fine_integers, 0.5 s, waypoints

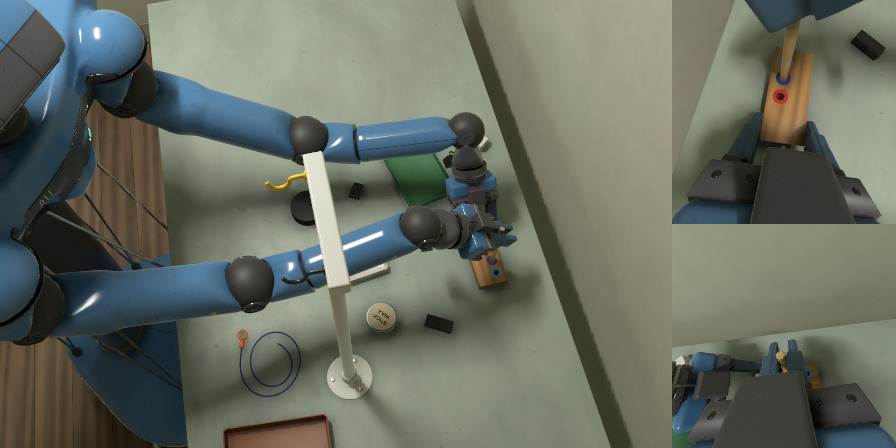R 804 186 126, 71 37 -60, 46 -89 0, 13. L 750 237 21, 27 -55 -79, -90 -44 0, 60. Base. Camera 695 -459 1410, -15 42 -90, 97 24 -6
80357,18582,12636,-25590,-6191,-12805,1307,75011,23739,2095,22816,-14203,7812,5954,0,0,0

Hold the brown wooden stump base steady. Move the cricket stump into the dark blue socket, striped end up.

80429,18608,11041,-25661,-6219,-12735,0,75025,23752,1955,22683,-14277,7785,4982,16,-7,-8
